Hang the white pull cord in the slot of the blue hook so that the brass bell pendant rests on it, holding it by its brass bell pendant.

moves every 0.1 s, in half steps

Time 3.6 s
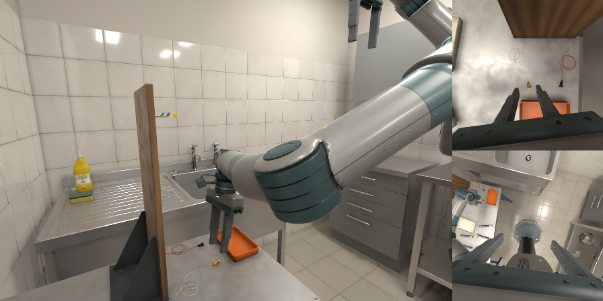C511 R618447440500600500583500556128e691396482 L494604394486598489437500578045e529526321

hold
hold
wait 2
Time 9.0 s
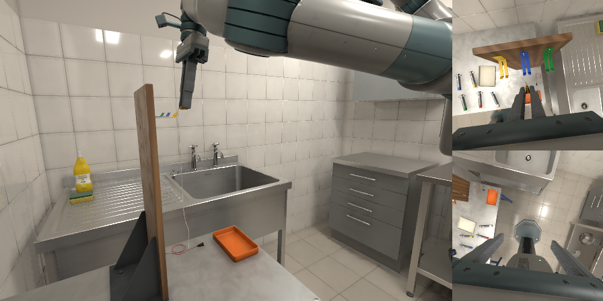C511 R618447440500600500583500556128e691396481 L473498396485599492450500587013e517466331

L496492494
hold
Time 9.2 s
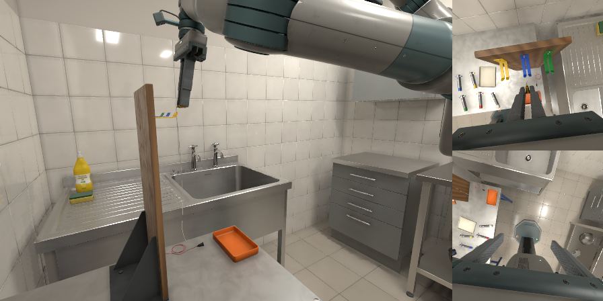C511 R618447440500600500583500556128e691396481 L472497395485598492451500587013e517465331

hold
hold
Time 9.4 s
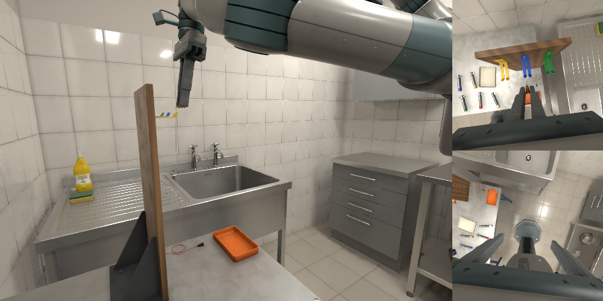C511 R618447440500600500583500556128e691396481 L472497395485598492451500587013e517465331

hold
hold
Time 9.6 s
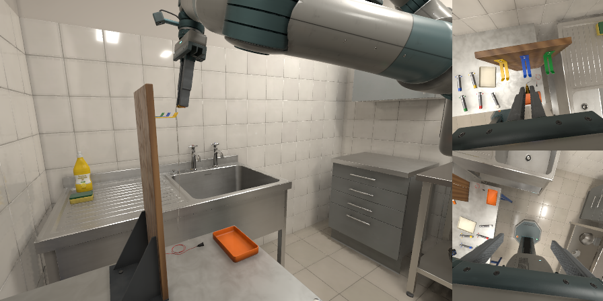C511 R618447440500600500583500556128e691396481 L472497395485598492450500587013e517465331

L506498500
hold
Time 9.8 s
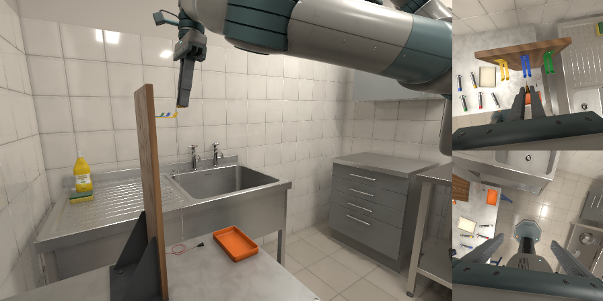C511 R618447440500600500583500556128e691396482 L472497395485598492451500587013e517465331

L506498500
hold
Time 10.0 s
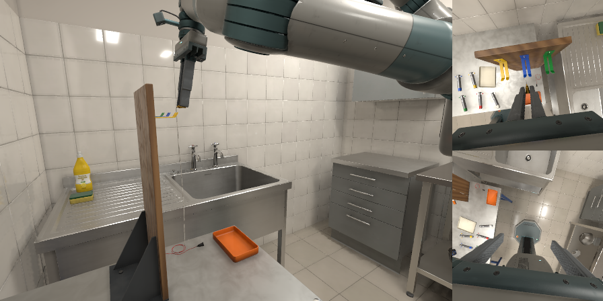C511 R618447440500600500583500556128e691396482 L472497395485598492450500587013e517465331

hold
hold
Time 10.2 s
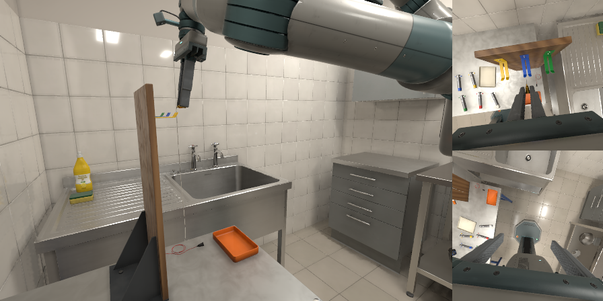C511 R618447440500600500583500556128e691396482 L472497395485598492450500587013e517465331

hold
hold
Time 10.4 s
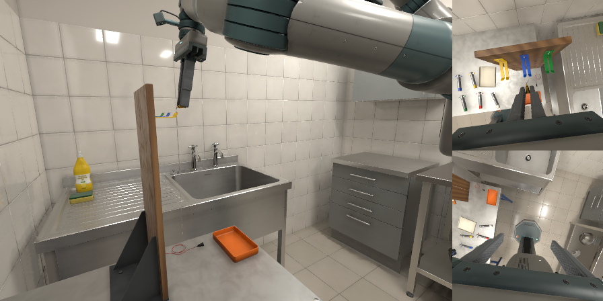C511 R618447440500600500583500556128e691396482 L472497395485598492450500587013e517465331

hold
hold
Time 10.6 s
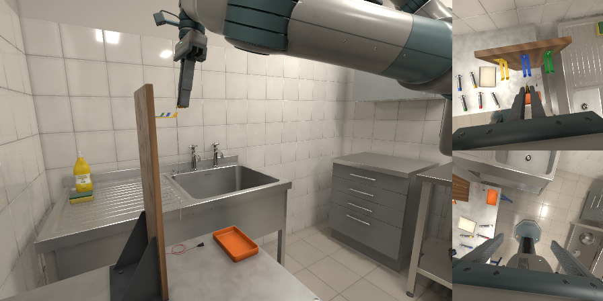C511 R618447440500600500583500556128e691396481 L472497395485598492450500587013e517465331

hold
hold
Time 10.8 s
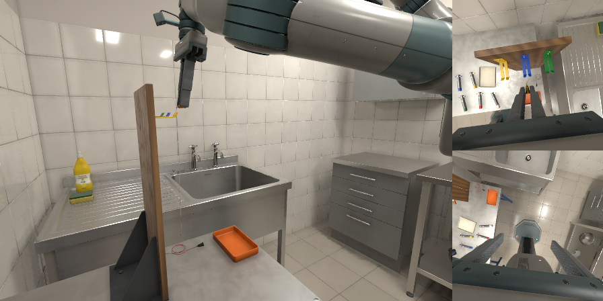C511 R618447440500600500583500556128e691396481 L472497395485598492450500587013e517465331

hold
hold
